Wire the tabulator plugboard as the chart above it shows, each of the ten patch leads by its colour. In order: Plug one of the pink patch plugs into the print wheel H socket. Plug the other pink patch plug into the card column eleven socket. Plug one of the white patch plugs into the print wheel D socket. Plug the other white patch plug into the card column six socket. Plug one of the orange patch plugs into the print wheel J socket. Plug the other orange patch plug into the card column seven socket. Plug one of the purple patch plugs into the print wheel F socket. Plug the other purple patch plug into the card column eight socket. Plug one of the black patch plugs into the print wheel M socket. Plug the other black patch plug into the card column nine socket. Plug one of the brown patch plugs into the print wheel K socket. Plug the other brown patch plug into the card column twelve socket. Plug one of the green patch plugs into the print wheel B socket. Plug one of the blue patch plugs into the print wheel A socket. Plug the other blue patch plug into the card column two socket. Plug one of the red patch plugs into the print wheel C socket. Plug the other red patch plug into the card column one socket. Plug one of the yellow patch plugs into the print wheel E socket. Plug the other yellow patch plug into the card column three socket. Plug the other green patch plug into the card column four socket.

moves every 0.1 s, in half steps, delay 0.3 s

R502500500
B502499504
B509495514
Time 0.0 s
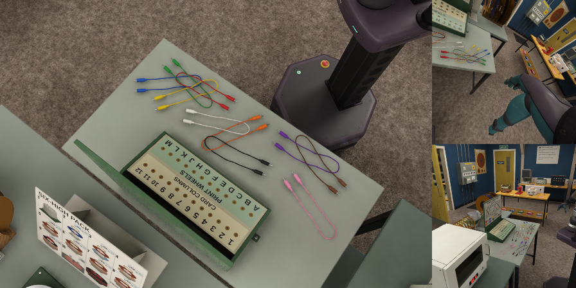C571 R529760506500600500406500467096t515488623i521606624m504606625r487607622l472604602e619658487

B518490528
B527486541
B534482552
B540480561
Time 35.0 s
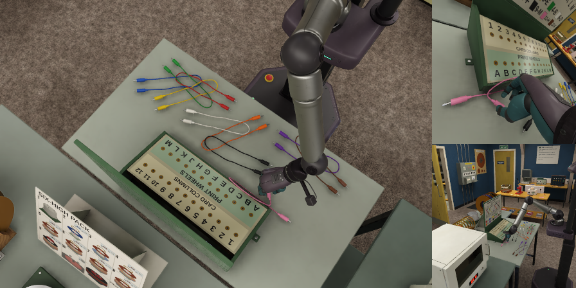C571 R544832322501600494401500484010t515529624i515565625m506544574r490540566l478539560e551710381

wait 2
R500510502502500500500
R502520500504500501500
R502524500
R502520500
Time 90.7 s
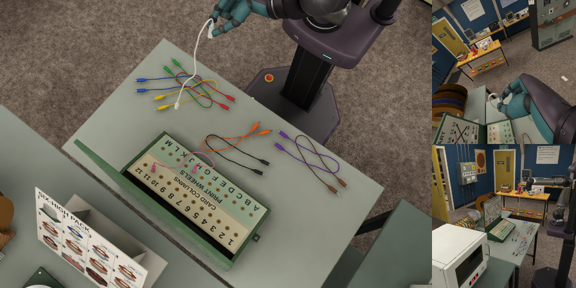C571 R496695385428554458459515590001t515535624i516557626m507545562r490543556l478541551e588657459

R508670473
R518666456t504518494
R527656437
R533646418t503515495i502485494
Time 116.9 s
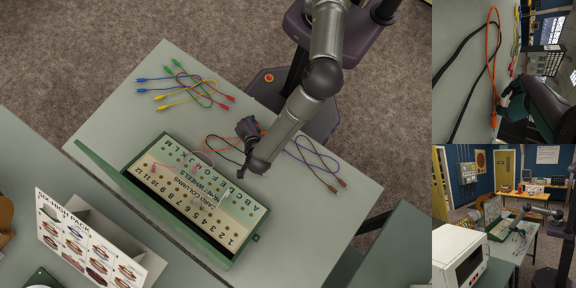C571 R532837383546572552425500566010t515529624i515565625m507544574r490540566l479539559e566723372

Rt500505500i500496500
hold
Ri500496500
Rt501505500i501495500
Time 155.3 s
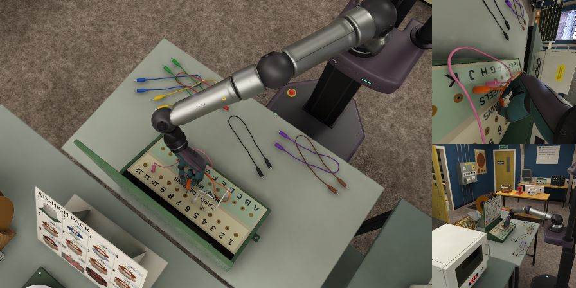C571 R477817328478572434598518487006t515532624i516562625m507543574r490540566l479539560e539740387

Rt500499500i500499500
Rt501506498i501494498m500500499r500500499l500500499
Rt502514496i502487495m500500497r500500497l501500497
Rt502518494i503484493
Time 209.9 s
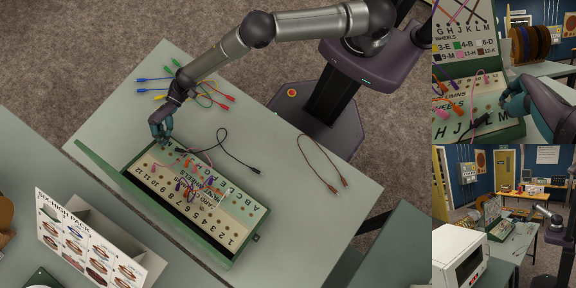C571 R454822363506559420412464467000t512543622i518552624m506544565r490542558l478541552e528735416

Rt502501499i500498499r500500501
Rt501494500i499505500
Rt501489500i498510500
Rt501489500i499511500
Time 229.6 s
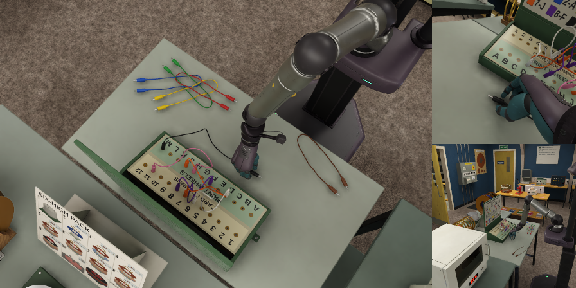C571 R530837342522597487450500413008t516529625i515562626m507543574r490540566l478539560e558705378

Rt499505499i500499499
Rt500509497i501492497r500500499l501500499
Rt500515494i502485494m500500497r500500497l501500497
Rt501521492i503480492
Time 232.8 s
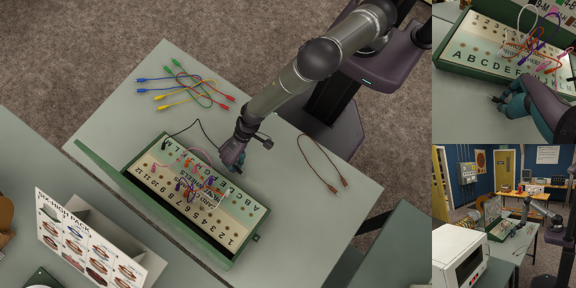C571 R516837345516597480422500438002t516534624i516557626m507545562r490543556l478542551e560706376

Rt500494500i499508499m500499505r500498504l500499501
Rt499494500i499506500m500499504r500499504l501498505
Rm499499507r500498507l500499504
R500498502t499497500i500500501l500499503
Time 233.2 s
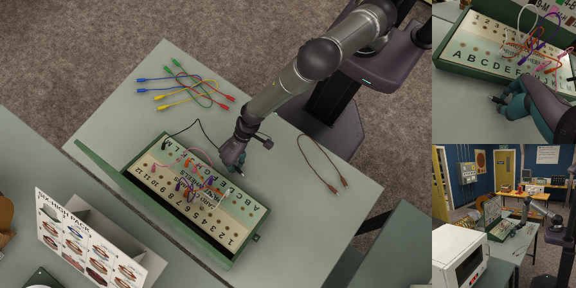C571 R516837345516597480422500438008t516530624i515562625m507544563r490542557l478541551e560706376

R500484502i500499500r499500503l500500502
R500472502t499500500m500500502r500500502
R502472500t500502500m500500502r500500502l500500502
Rt500503500m500500502r500500502
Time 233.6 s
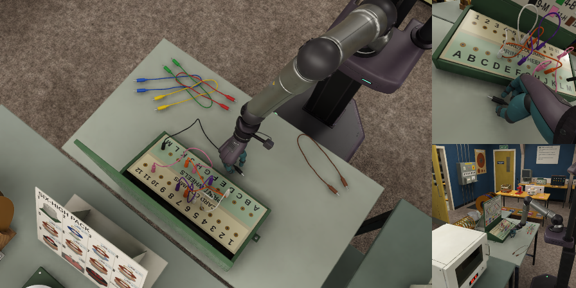C571 R516836345516597480422500438013t515526624i515565626m506543570r490540563l478540556e560705376

Rm500500502r500500502l500500502
R500496502m500500502
Rm500500502l501500501
R500498502m500501502
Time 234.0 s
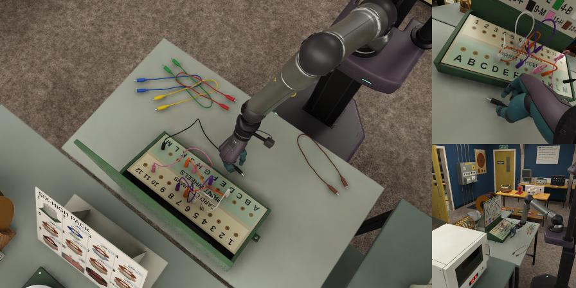C571 R516833345516597480422500438010t515529624i515565626m506543572r490541566l478540558e560702377

R502492500
R502482500
R506460499
R515434496498500502500
R532410490496500503500
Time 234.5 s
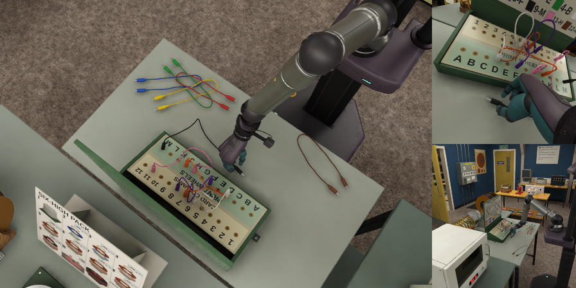C571 R516832345516597480422500438010t515529624i515565626m506544574r490541566l479540559e561701378

R555392481493500505500e574412522
R581388471491500505500e595410517
R600394463487500506500e609418513
R613408459485500508500
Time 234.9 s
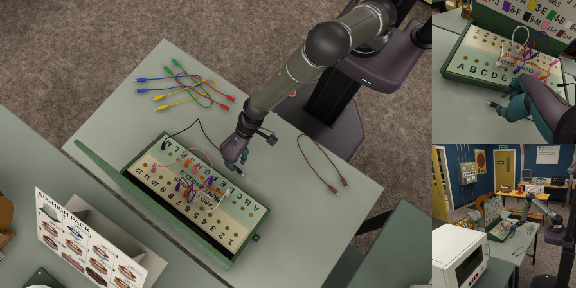C571 R519822344515597479422498438010t515529624i515565626m506544574r490541566l479540559e567691381

R617422457485500510500
R611438458487500508500
R598454465489500507500
R576468474491500505500
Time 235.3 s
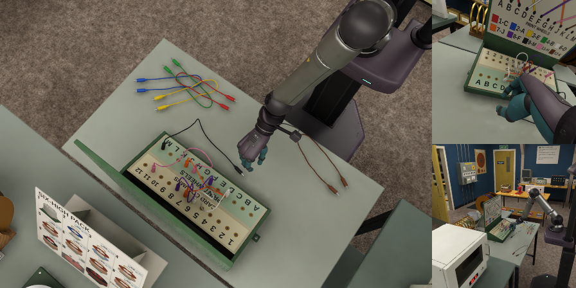C571 R535805337511595472422490438010t515529624i515565626m506544574r490541566l479540559e586678383

R553478483
R532488490
hold
hold
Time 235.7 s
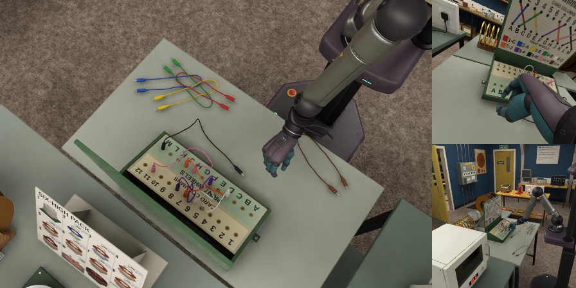C571 R550797331507594466422484439010t515529624i515565626m506544574r490541566l479540559e599674383

hold
hold
B500497500
B500489500
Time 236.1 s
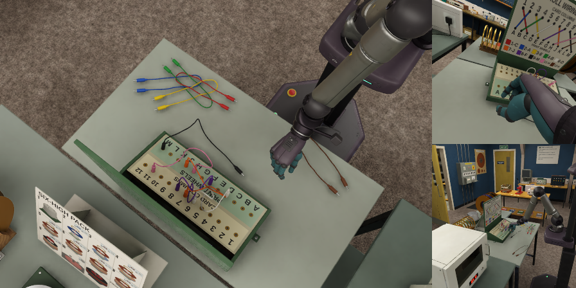C571 R553796330507594466423483439010t515529624i515565626m506544574r490541566l479540559e600673383

B500477500
B500464501
B500454501
B500446501
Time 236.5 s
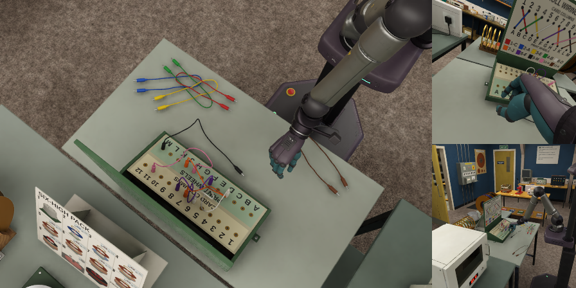C571 R550796332506594466423483439010t515529624i515565626m506544574r490541566l479540559e596673386

B500440501
B500437501
B499436501
B499437501
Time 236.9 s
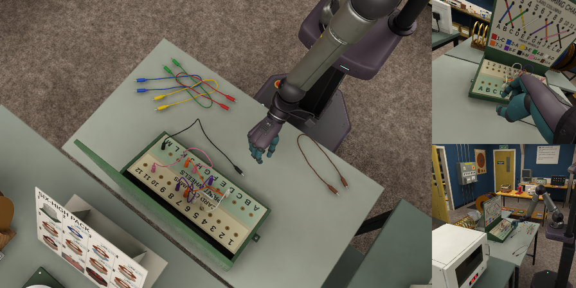C571 R531796346507594466423483439010t515529624i515565626m506544574r490541566l479540559e578673400

B500441501
B500447500
B500455500
R504498501 B500464501
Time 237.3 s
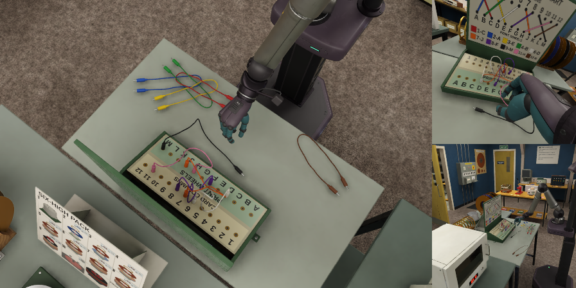C571 R510796363507594465423483439010t515529624i515565626m506544574r490541566l479540559e557673416

B500476501
B500488500
hold
hold
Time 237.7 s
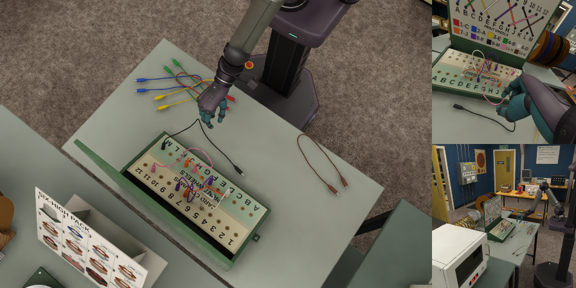C571 R496796373507594465423483438010t515529624i515565626m506544574r490541566l479540559e544673426

hold
hold
hold
hold
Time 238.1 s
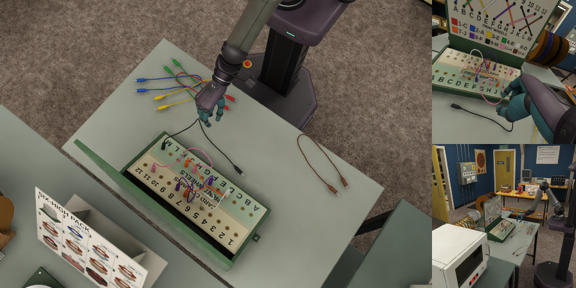C571 R497796372507594466423483438010t515529624i515565626m506544574r490541566l479540559e543673426

hold
hold
R502500500500494502500
R505504495501486504500
R508508489505470511500
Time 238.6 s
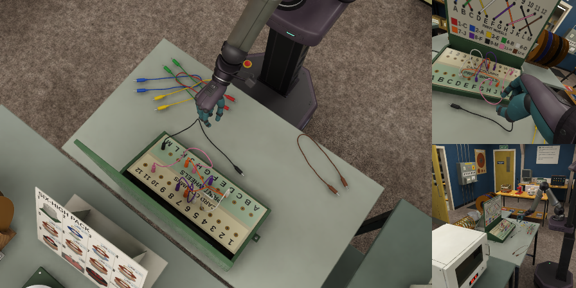C571 R496796373507594466423483438010t515529624i515565626m506544574r490541566l479540559e543673426

R512510485506454515500
R515512482507438521500
R517514478506426527500
R519518478506418531500
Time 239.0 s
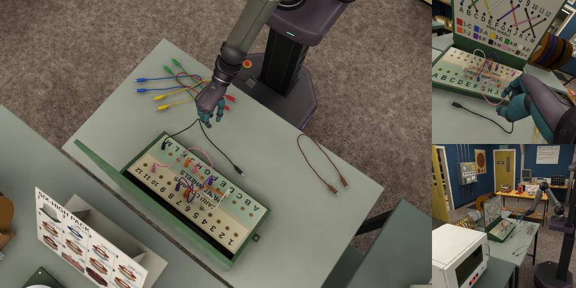C571 R497797371507594468430481431010t515529624i515565626m506544574r490541566l479540559e541674426

R519518476502414531500e465528477
R521520479500412532500
R521520479498412532500
R521522481496412532500
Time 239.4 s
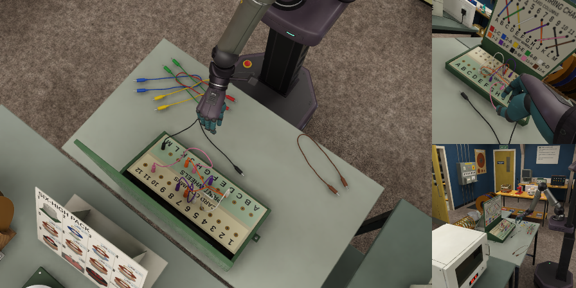C571 R500800368504597474468477408010t515529624i515565626m506544574r490541566l479540559e535677424

R521522481492412531500
R521522481490412531500
R521524483486414528500
R519524482484414528500
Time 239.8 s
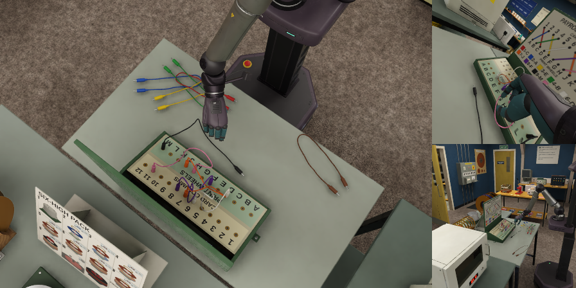C571 R503803363499597474520475405010t515529624i515565626m506544574r490541566l479540559e530683419

R517526482480414526500
R517526482478414525500
R517528482477414523500
R517528482475414523500
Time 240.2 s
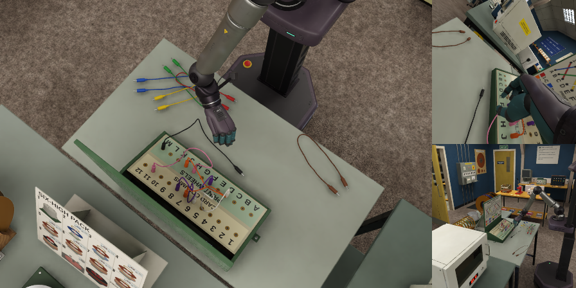C571 R506807360497594466567476429010t515529624i515565626m506544574r490541566l479540559e526690414

R517530482473414521500
R515532482470414516500
R515536480470414514500
R513540480468414512500
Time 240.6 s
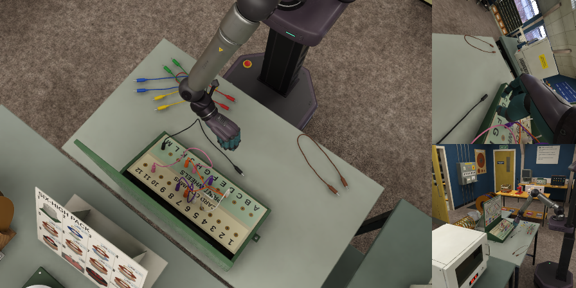C571 R509812356505589454594481473010t515529624i515565626m506544574r490541566l479540559e523699408

R513544478466414510500
R513548476467418506500
R513554476469424504500
R513560478476440501500
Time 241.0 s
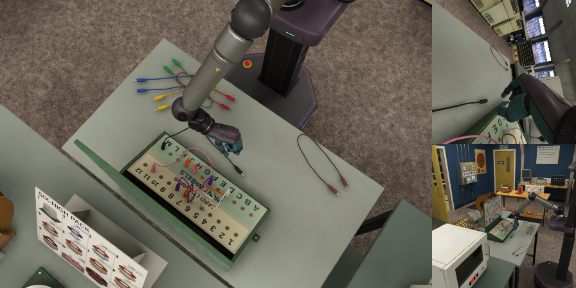C571 R512818351523581446596489524010t515529624i515565626m506544574r490541566l479540559e520712403

R513564482482458500500
R510554487490476501500
R507540495
R502522498
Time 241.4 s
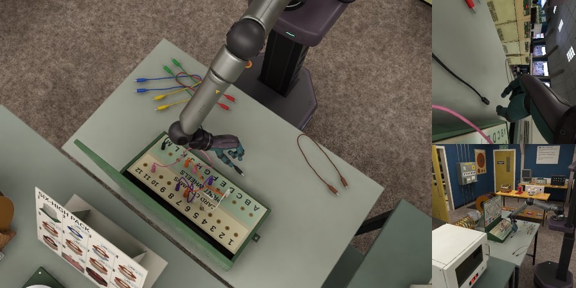C571 R515827347544572447578498562010t515529624i515565626m506544574r490541566l479540559e518728399

hold
R500502502
hold
hold
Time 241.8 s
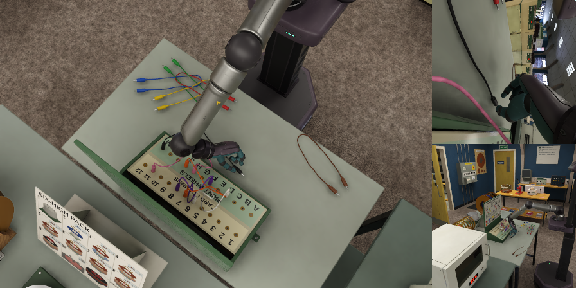C571 R517833346548571448574500568010t515529624i515565626m506544574r490541566l479540559e518734398

R500508502
R500518502502498500500
R500524502
R500520502
hold
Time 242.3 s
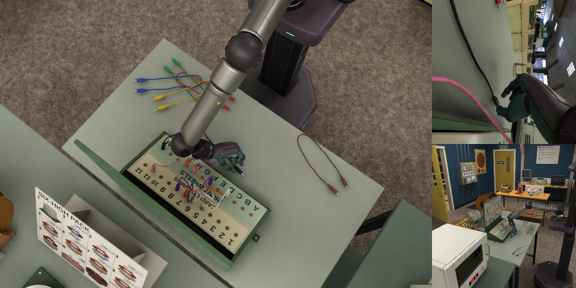C571 R517834346547571448574500568010t515529624i515565626m506544574r490541566l479540559e517735398

hold
hold
Rt501505500i501494500
hold
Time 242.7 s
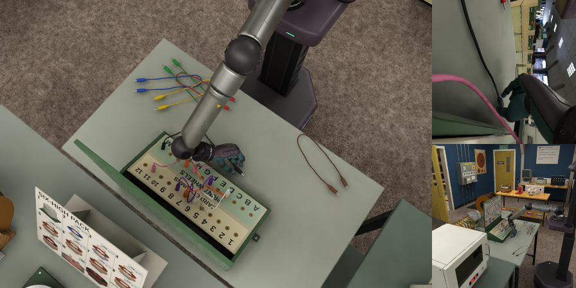C571 R517837346548572449573500568010t515529624i515565626m506544574r490541566l479540559e517738398

Ri501494500
Rt500504500i501493499
Rt500504500i501493499
Rt500502500
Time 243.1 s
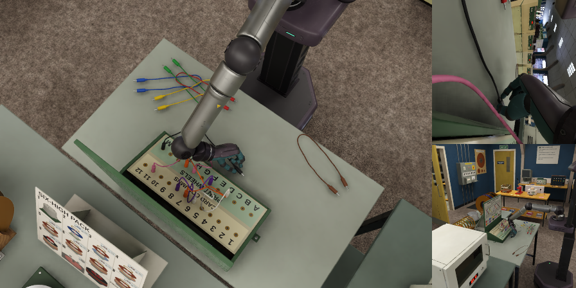C571 R517837346548571449573500568004t515533624i516561626m506544574r490541566l479540559e517738398

Rt500506498i501492497m500500499r500500499
Rt501513495i502486494m500500497r500500497l500500498
Rt502519493i503481492
Ri503482493m500500497r500500497l501500497
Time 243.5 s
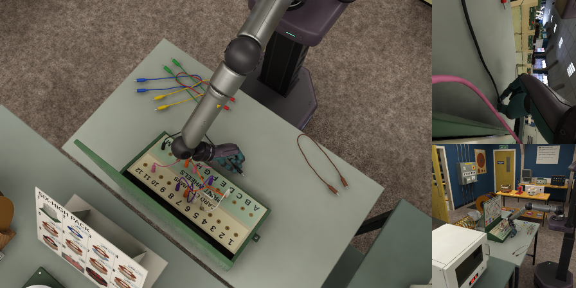C571 R517837346548571449573500568002t515534625i516558626m506544574r490541566l479540559e517738398

Rm500500497r500500497
Rm500500497r500500497l501501498
Rm500500497r500500497l500500498
hold
Rm500500497r500500497l500500498
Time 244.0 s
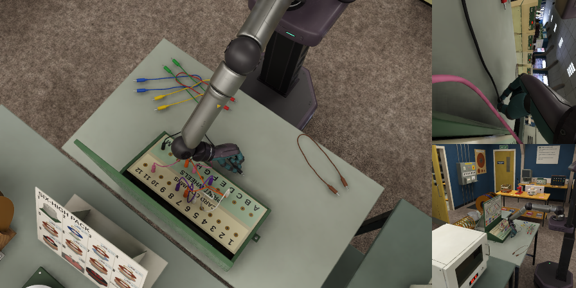C571 R517837346548571449573500568000t515535624i516557625m506544569r490540561l479540555e517738398

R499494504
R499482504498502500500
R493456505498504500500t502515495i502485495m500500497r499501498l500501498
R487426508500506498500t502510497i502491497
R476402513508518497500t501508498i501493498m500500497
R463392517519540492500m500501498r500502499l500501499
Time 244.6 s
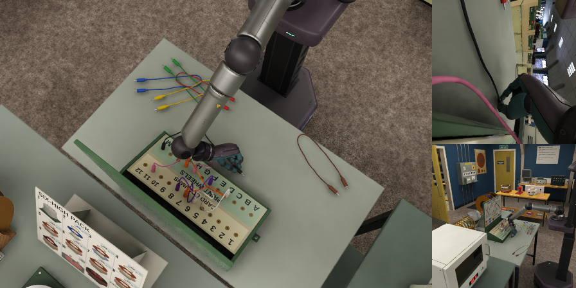C571 R516836346548571449574500568000t515535624i516557625m506544566r490540558l479540553e517735398

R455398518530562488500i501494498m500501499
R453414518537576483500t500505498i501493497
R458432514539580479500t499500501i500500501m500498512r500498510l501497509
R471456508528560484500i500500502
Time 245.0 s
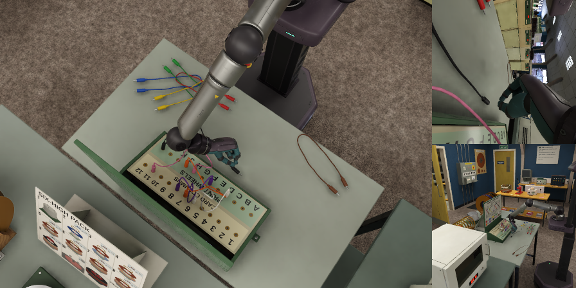C571 R512821347542574447582495557000t516540623i517552624m507545563r490542556l478542551e517721401

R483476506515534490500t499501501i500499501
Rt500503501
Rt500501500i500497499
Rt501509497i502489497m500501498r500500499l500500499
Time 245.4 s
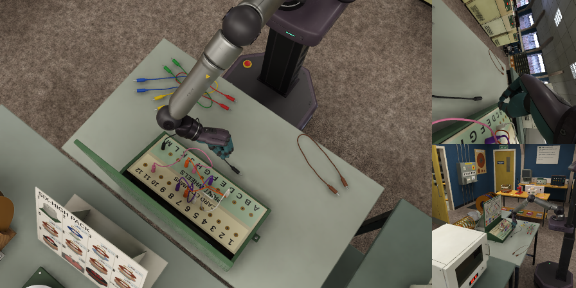C571 R505811349528581448596478518000t515539624i517553626m507543573r490540565l479539559e515712405

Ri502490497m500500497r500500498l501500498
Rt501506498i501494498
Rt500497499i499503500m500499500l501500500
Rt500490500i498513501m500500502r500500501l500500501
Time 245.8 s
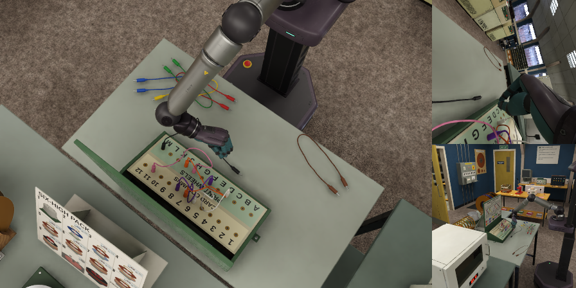C571 R505810349527581448596477515000t515540624i517551625m507544573r490540565l479539559e515712406

Rt500490500i498515501m500501503r500500502
Ri499513499l500500501
Ri499506499l500500501
Rt500499500
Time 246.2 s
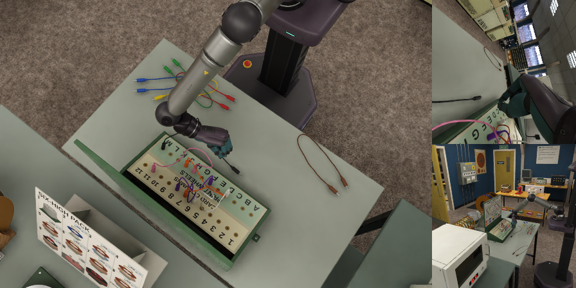C571 R505810349527581448596477515000t515534624i516556626m507543573r490540565l479539559e515712406

hold
hold
R502490502498496502500
R506486501496488503500
R512488498489474507500
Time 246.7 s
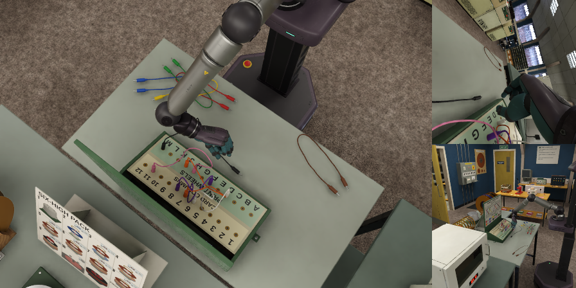C571 R505810349527581448596477515011t515529624i515565625m507544575r490540566l479539560e515712406

R519500492483456510500
R526522489476438513500
R530542488470426512500
R530570488468424510500
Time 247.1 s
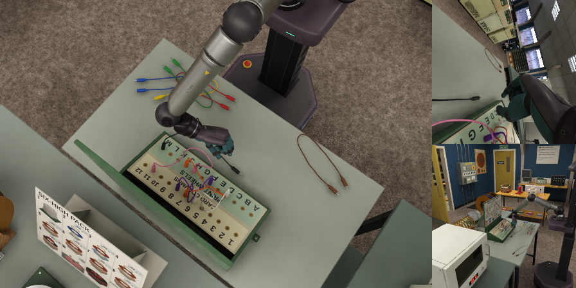C571 R506809349530580447595480524011t515529625i515565625m507544575r490540566l479539560e516713405

R528590490471432508500
R523598491479450505500
R517594494487470504500
R508572499494486501500
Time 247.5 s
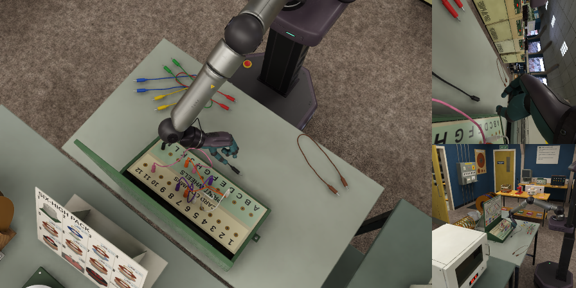C571 R511816346545574450579493561011t515529625i515565625m507544575r490540566l479539560e517726400

R504550503
hold
hold
R500502502
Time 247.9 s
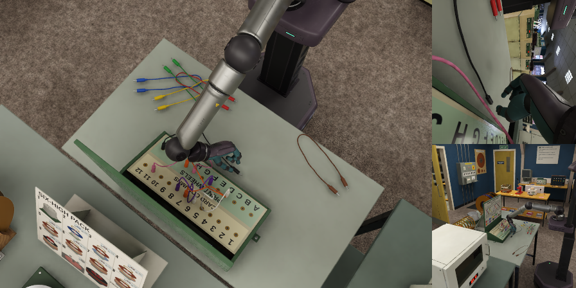C571 R514831345553571454566499575011t515529625i515565625m507544575r490540566l479539560e517739398

hold
hold
hold
R499510504498500500500
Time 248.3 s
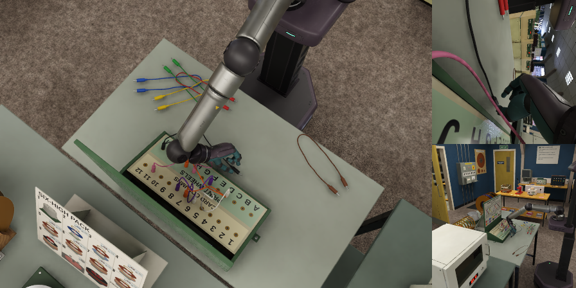C571 R514833345553571454566500575011t515529625i515565625m507544575r490540566l479539560e517740398

R499520504
R499524504
R500520502
hold
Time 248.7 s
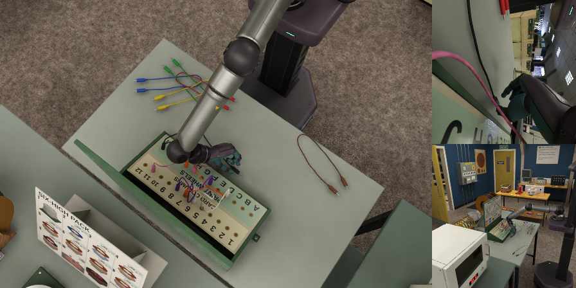C571 R514835345553571453566500575011t515529625i515565625m507544575r490540566l479539560e516741398

hold
hold
Rt500506500i500496500
hold
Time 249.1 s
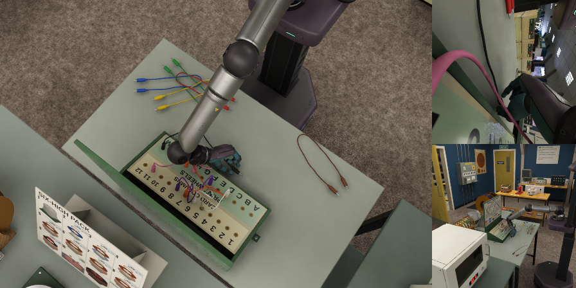C571 R514837345553571453566500575011t515529624i515565625m507544575r490540566l479539560e516744398

Rt501506500i501495500
Rt501505500i501494500
Rt500505500i501494500
Rt500505500i501493500
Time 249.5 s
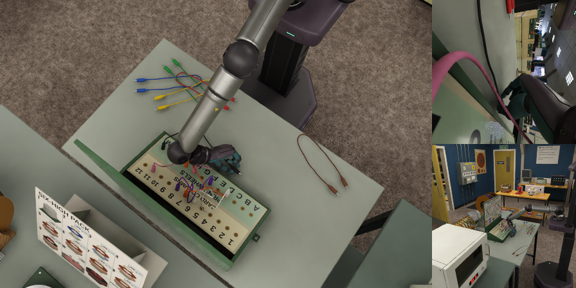C571 R514837345553571453566500575004t515534625i515562626m507544575r490540566l479539560e516744398

Rt500503498i501495498
Rt501507497i502490496m500499498r500500498l500501498
Rt502511496i503487495m500500497r500500497l501500497
Rt501512496i502487496l501500497
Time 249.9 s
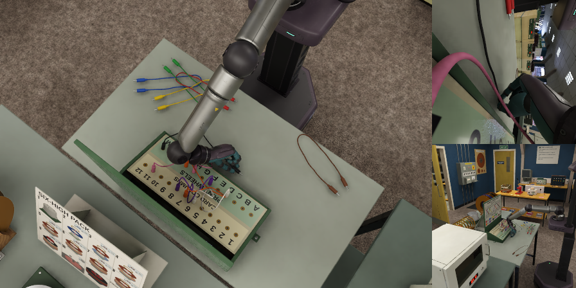C571 R514837346553571453566500575001t515536625i515560627m507544575r490540566l479539560e516744398

Rt501512496i502488496m500500497r500500497l501500497
Rm500500497r500500497
Rm500500497l500500498
Rm500500497r500500497l500500498
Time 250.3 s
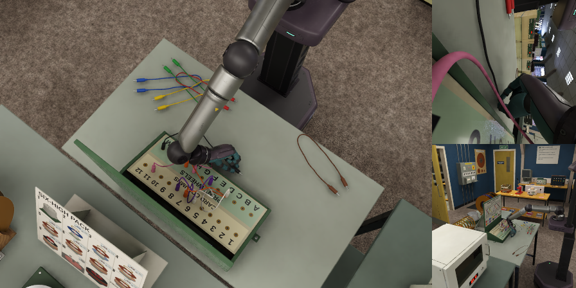C571 R514837346553571453566500575000t515537624i516559626m507544571r490540563l479539556e516744398

hold
Rm500500497r500501497l500501498
hold
R498494502t502510497m500500497r500501498l500501498
R498482502
R496458503502502500500t501508498i501491497m500500497r499501499l500501499
R489428507t500505498i500494498m500501499r499502499
